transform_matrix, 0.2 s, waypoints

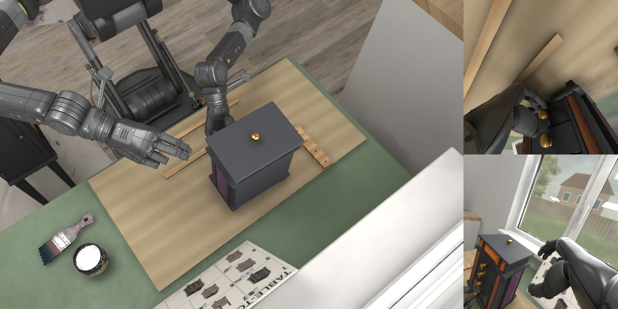R 619 -190 1088, 35 50 -79, 79 29 53, 60, tips 15 9 125, 24 84 125, 7 84 126, -10 40 66, -22 39 59. L 608 -11 848, 97 -22 -14, 17 15 97, 19, tips 15 -29 125, 24 -64 125, 6 -64 125, -10 -41 57, -22 -42 52. Base. Camera 1002 -327 1887, -34 26 -90, 59 80 1
right matrix: -0.498 0.794 0.348 0.619 0.816 0.293 0.498 -0.190 0.294 0.532 -0.794 1.088; gripper: 0.060; thumb: 0.015 0.009 0.125; index: 0.024 0.084 0.125; middle: 0.007 0.084 0.126; ring: -0.010 0.040 0.066; little: -0.022 0.039 0.059
left matrix: 0.196 0.172 0.965 0.608 0.964 0.145 -0.222 -0.011 -0.178 0.974 -0.137 0.848; gripper: 0.019; thumb: 0.015 -0.029 0.125; index: 0.024 -0.064 0.125; middle: 0.006 -0.064 0.125; ring: -0.010 -0.041 0.057; little: -0.022 -0.042 0.052
base: 0.000 0.000 0.000

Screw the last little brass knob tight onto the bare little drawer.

right matrix: -0.498 0.793 0.350 0.619 0.816 0.292 0.499 -0.190 0.294 0.534 -0.793 1.088; thumb: 0.014 0.009 0.125; index: 0.024 0.085 0.125; little: -0.021 0.039 0.059
left matrix: 0.193 0.202 0.960 0.607 0.771 0.574 -0.276 -0.011 -0.607 0.793 -0.045 0.848; thumb: 0.015 -0.030 0.125; index: 0.024 -0.063 0.125; ring: -0.010 -0.041 0.058; little: -0.022 -0.042 0.053
